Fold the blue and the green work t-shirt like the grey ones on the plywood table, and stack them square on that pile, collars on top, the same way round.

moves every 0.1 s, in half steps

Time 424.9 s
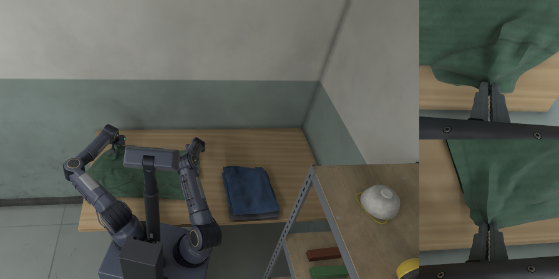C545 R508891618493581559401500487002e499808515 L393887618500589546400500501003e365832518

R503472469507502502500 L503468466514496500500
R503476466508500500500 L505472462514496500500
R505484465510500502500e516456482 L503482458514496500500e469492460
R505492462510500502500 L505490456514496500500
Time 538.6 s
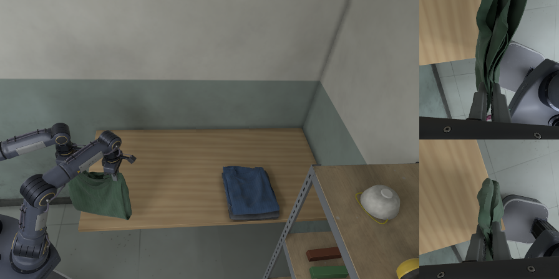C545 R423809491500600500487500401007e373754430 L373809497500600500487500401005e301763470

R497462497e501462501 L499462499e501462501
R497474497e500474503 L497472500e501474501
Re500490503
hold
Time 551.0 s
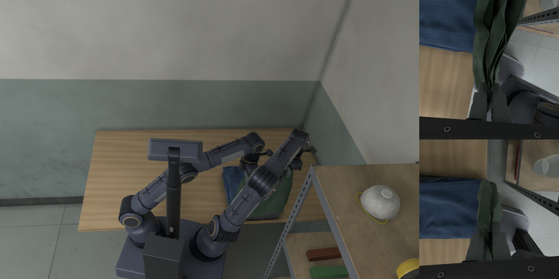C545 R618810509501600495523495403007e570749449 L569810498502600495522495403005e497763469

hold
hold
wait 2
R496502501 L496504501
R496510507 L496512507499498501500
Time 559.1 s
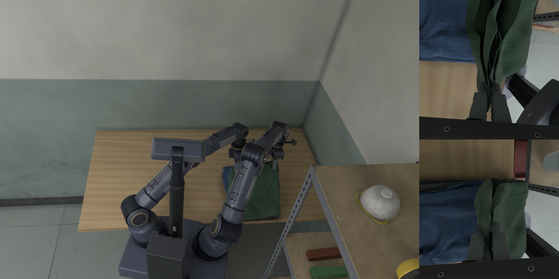C545 R612841547503597475515475404007e570765496 L563841539504597476515475404005e502777501

R470498495 L470498495 B504486500
R466498497 L466498497 B504486499
R466496497 L466498494 B504486499
R465496495 L465496492 B505485500
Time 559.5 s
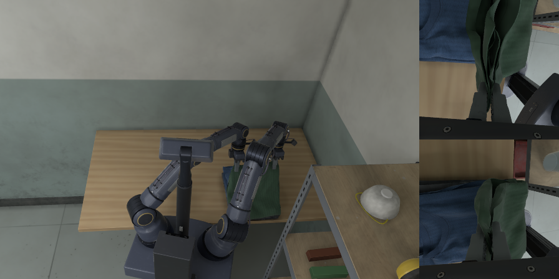C545 R612841547503597476515475404007e573763495 L563841539504597476515475404005e504772499

R468498495 L468498495 B505485500
R470498495 L469498497499498501500 B504486499
R472498497 L472498497 B504488499
R473498495500498500500e483496500 L473498495500500500500 B503489500
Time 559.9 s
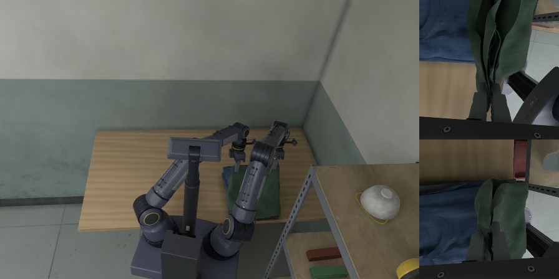C545 R613841547503597475515475404007e577761494 L563841539503597475516475404005e507768499

R475498497 L476498495 B503490500
R482498495 L482500495 B502492500
R490496496 L489498497 B502495499
L490498498
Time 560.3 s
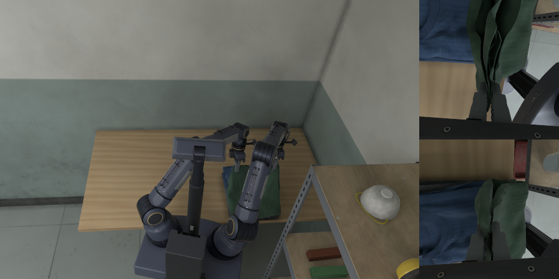C545 R613841547503597475516475404007e579760493 L563841539503597475515475404005e508765498

R496498499
hold
hold
hold
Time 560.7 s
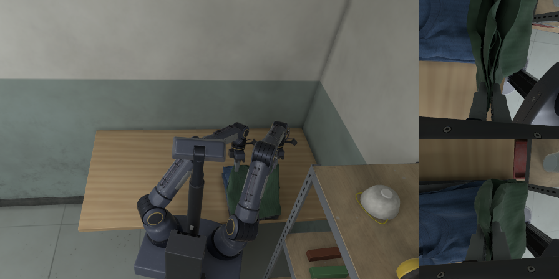C545 R613841547503597475516475404007e579760493 L563841539504597475515475404005e508765498

hold
hold
hold
R496502504 L496502504
R496506510499500499500 L496506513499500499500
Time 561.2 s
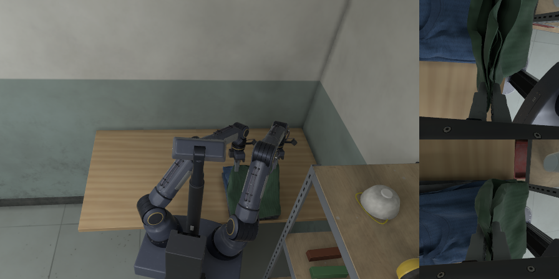C545 R613842547503597475516475404007e579760494 L563842540503597475515475404005e508765499

R494512517497502500500 L495512518496502499500
R494514523497502500500 L494516523
R495518524496502499500 L494518525497500500500
R494520525 L494520528496502499500
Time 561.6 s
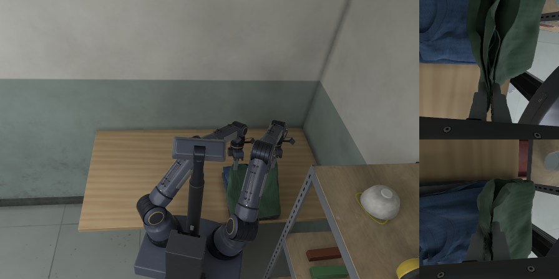C545 R612845553504596472514472405007e578764500 L562845545504596473514473405005e509769503

R494522525496502499500 L494522528496502499500
R493522527 L494524528496502499500
R494524525497502500500 L494524528
R494524525 L494526528497500500500
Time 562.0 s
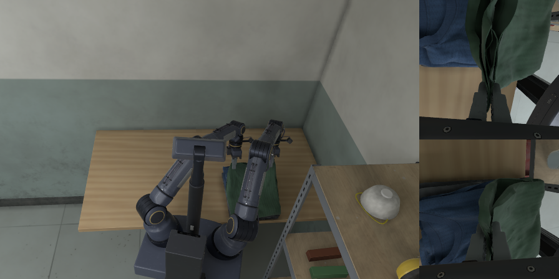C545 R611851559503595470513470406007e578771506 L562851552504595470513470405005e511775510

R494524525499500499500 L495524527497500500500
R494526525497500497500 L494526525496500499500
R494526525 L494526525
R494526525497500500500 L494526528499500499500
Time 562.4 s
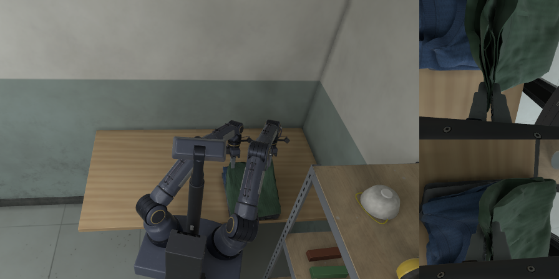C545 R610857565504595468512468406007e578778513 L561857558504595468513468406005e512781515

R495526524 L494528525
R495528524 L494528523497500500500
R494528523499500499500 L494528523
R494530523 L494530523
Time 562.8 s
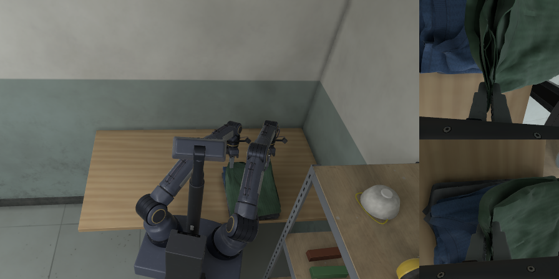C545 R610863570504594467512466407007e579786518 L560863564504594467513467407005e512788520

R494530523 L494530523
R495530521500500500500 L495530521499500499500
R494530520 L494532520
R494532520 L494532520
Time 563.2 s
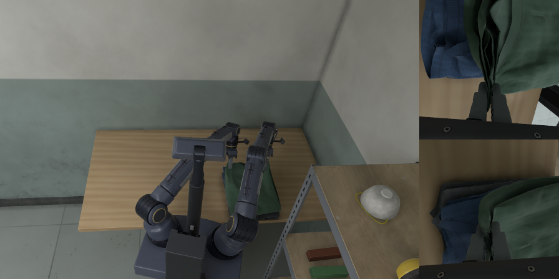C545 R609870575504594467512466407007e580795522 L560870569505594466512466407005e513796525

R495532518 L494532520
R495532518500500500500 L495532518
R496530515 L496530515
R497528511 L496528513
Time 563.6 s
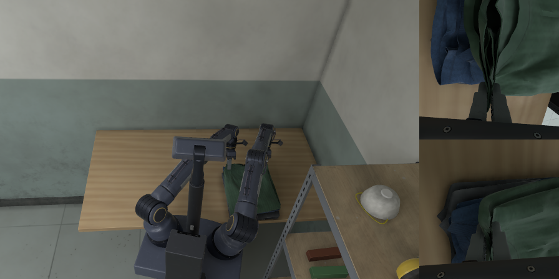C545 R609877579504594466512466407007e581804526 L559877573505594466512466407005e513804529

R497522508 L496522507
R497516506 L496516504
R496506501 L497506503
L497502500
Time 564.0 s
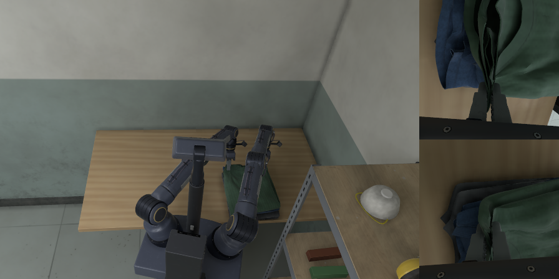C545 R608881581504594466512466407007e582810527 L559880574505594466512466407005e513809530

R497498497
hold
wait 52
R497500500 L496502499501502501500
R497504503504500499500 L496504501504502501500
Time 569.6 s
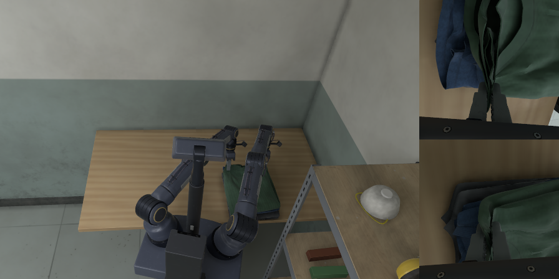C545 R608881581504594467512466407007e582810527 L559881575504594467512467406005e513809530

R497508503506500500500 L496506504506500500500
R497504503507500502500 L496504504506500500500
R496502501
L497502497503500500500
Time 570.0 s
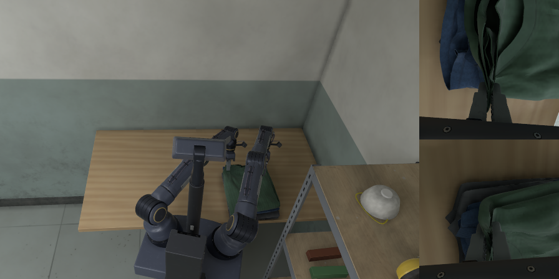C545 R608882582504595470512470405007e582808527 L559882576504595470512470406005e513808530

R497498497 L497500497
hold
hold
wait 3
R497498497501500499527 L497498497500500500530
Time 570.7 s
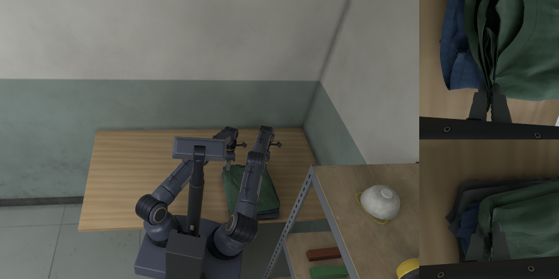C545 R608882582504595470512470405007e582808527 L559882575504595470512470405005e514807529

hold
hold
hold
hold
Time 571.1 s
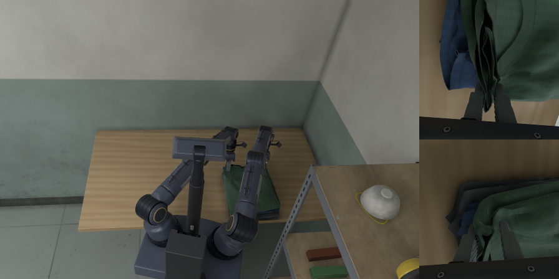C545 R608882582504595471512470405034e581808526 L559882575504595470512470405020e514807529

hold
hold
hold
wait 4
R499498499 L497498500
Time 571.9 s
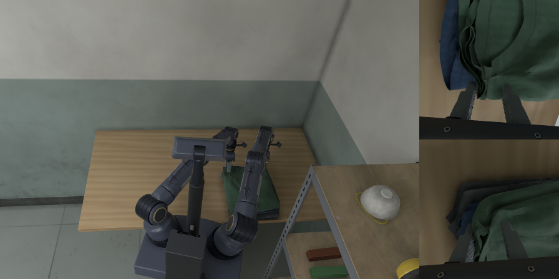C545 R608882582504595471512470405034e581808526 L559882575504595470512470405035e514807529

R497500503503500500500 L496498504503500500500
R496500507507500502500 L494500508507500502500
R496500510510500502500 L497500511511502500500
R497498514513500502500 L497500514514502500500
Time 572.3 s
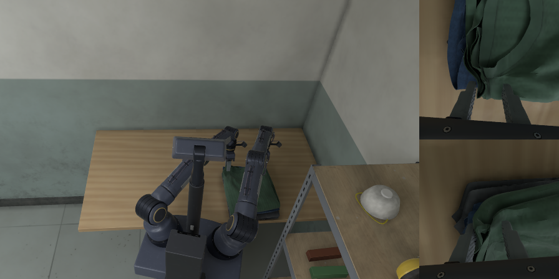C545 R608883584503597476512475404034e582807526 L558883578503597476511476404035e514807529

R495500518516500502500 L495500518514500500500
R494500520516500502500 L494500523514498503500
R494500520516502502500 L494500523514500503500
R494500523516500502500 L495500524516500502500
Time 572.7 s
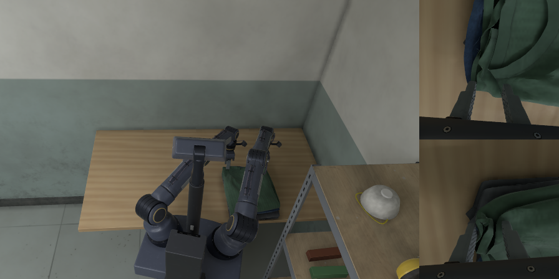C545 R607883589502599487512487402034e582803525 L558883583501599486512486402035e515805528

R495500524516500502500e496502501 L494500523516500502500
R495500524514500500500 L493500524516500502500
R494500525514500500500 L494500525516500502500
R494498525516500502500 L495500527514500500500
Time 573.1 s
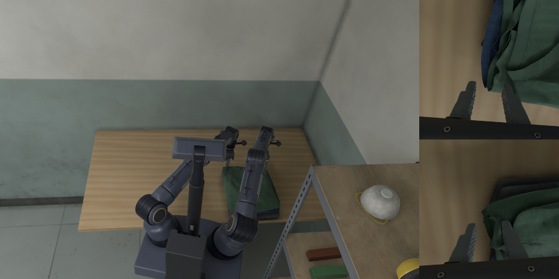C545 R606884595501600497512497401034e581803525 L557883589500600497512497401035e515804526

R495498527516500502500 L495500527514500500500
R495498527514500503500 L494498528516500502500
R494498528514500503500 L494498528516500502500
R494498525516500502500 L495498524514500503500
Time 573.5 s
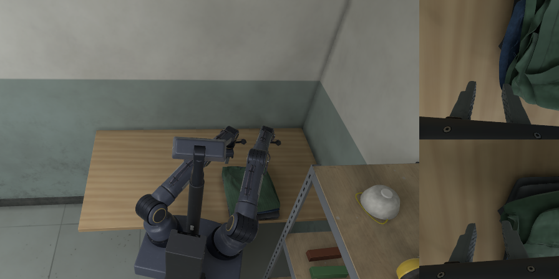C545 R606884601499600508512508401034e582803525 L556883595499600508512508401035e516804526

R494494523514500500500 L495494521516500502500
R496486515514500500500 L496488515514500500500
R497478511511500500500 L494480511511500500500
R497474506507500502500 L494474506507500502500
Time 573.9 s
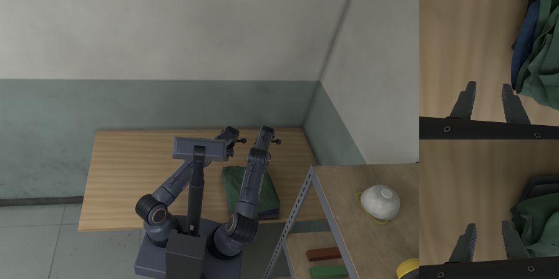C545 R605881605499599517512517402034e582800524 L556881599498599517512517402035e517802524

R496472504506500500500 L497472503504500501500
R496472501 L499472501503500500500
R497470500503500500500 L499472501503500500500
R499472499 L496472501503500500500
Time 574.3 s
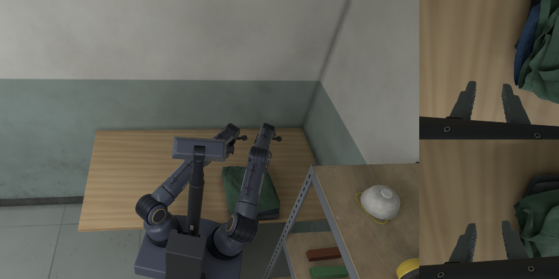C545 R605875606498598519512519403034e582797522 L556875600497598519512519403035e517800523

R499476499501500501500 L496476499
R499478499 L497478497
R499482499 L499484499
R497488497501500499500 L499488499
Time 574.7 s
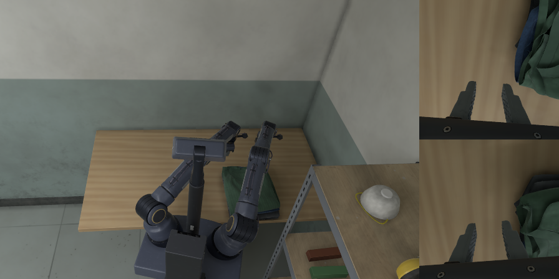C545 R605871606498598520512520403034e583795522 L556871600497598519512520403035e516798523

R497494497
L497496497
hold
hold
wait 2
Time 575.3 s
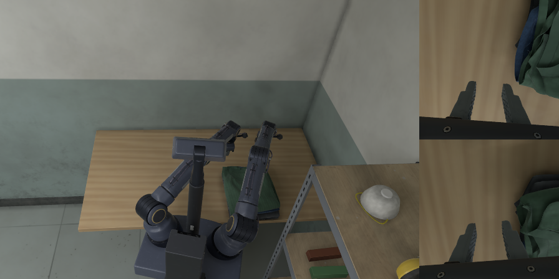C545 R605871606498598520512520403034e582794521 L556871600497598519512519403035e516798523

hold
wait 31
R497486494499500501540 L497486494500500500540
R496472490497500500540 L496474490499500499540
R496458487496500499540 L495460486496500499540
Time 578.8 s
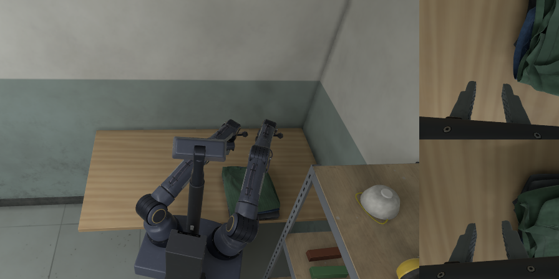C545 R605868605498598519512519403034e582793521 L555867599498598518512518402041e516796522

R493450484493500498540 L493452484494500500540
R493442484493500498540 L492442483494500500540
R492438483493500498540 L492440480493500498540
R493440482494500500540 L493442482493500498535
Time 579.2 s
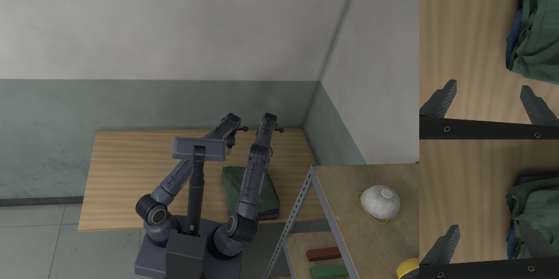C545 R604855602499599514512514402089e581789519 L554855595498599514512514402095e514791521

R495446483493498501528 L493448484494500500500
R495458486494498500500 L495458486494500500500
R496468490496500499500 L495468489
R496482493 L496484493
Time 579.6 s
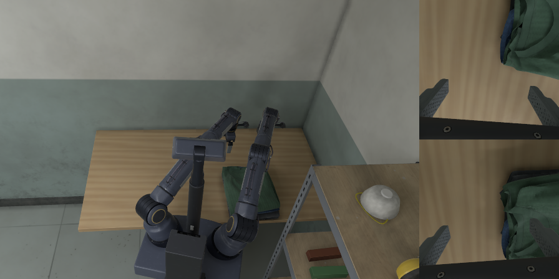C545 R604847600499599510513510401109e581788518 L554848593499599511512511401110e512788521

hold
R497498497 L497498497
hold
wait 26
B499502501
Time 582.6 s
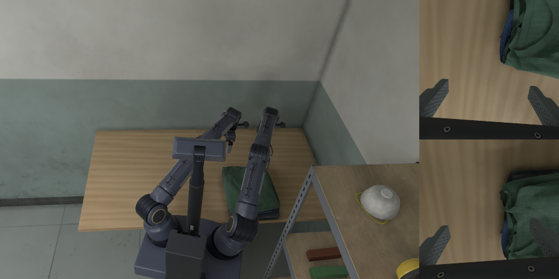C545 R604847600499599510513510401109e581788518 L554847593498599511512511401110e512788520

B495508505
B488518512
B480529519
B474538525
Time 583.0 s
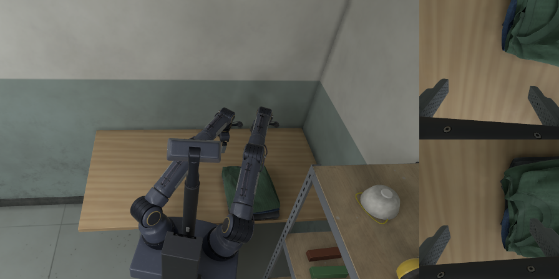C545 R591848599498599510516510402109e570787517 L541848591498599510515511402110e501787517

B470544529
B466549533
B464551534
B463553536
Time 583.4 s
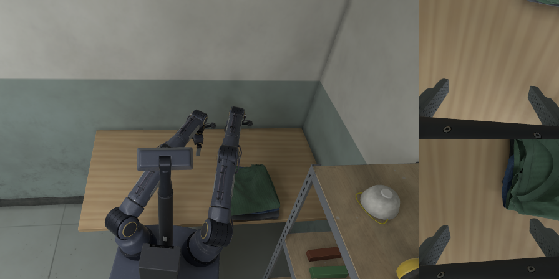C545 R558847596498599510524510403109e541787512 L510847584497599510523511403110e472788505

R496496496500500500500 B464552534
R497498497 B467547531
B472541528
B478533523
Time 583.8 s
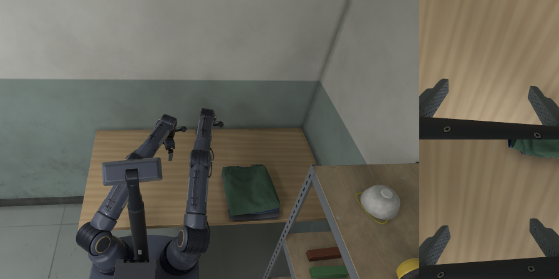C545 R515847588497600509534510406109e512788504 L468847570497599510534511406110e444788491

B484524516
B491512508
L504498499500500500500
hold
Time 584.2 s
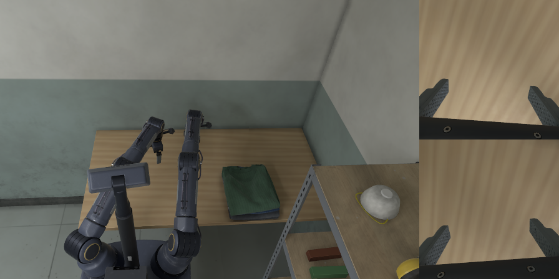C545 R504847585497600509537510408109e503788501 L457847566496599510537511408110e435788486

hold
hold
hold
R499498496
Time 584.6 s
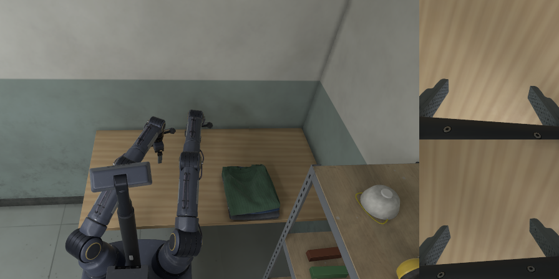C545 R505847585496600509537510408109e503788501 L458847566496599510537510407110e435788486

hold
hold
L497500497
hold
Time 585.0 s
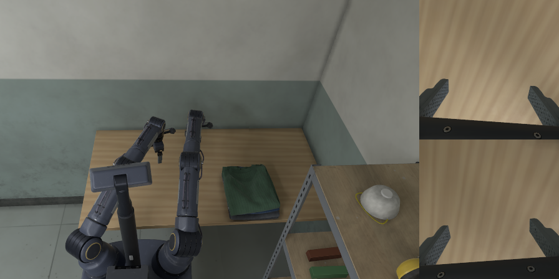C545 R505847585496600509537510408109e503788501 L458847566496599510536510407110e435788486

hold
hold
hold
hold
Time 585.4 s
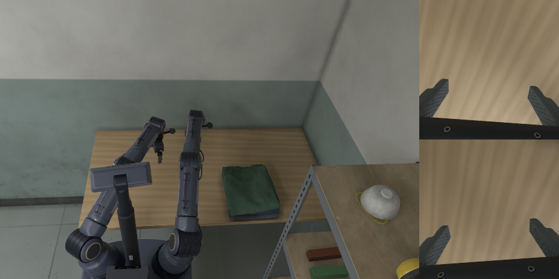C545 R505847585496600509537510408109e503788501 L458847566496599510536510407110e435788486

hold
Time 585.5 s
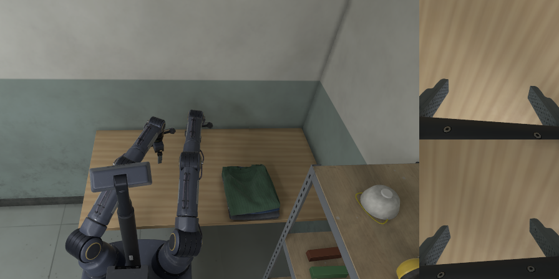C545 R505847585496600509537510408109e503788501 L458847566496599510536510407110e435788486

hold
hold
hold
hold
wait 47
done
